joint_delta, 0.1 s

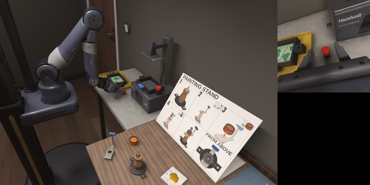R joints 17 50 132 -20 -60 -1, 453 -49 49, 84 6 -54, 7 -100 0, 58. Torso joints 534. Base. Camera 41 -1019 699, 41 73 -54, 88 -48 2

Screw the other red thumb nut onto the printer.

R497523486505492496486 B500500500
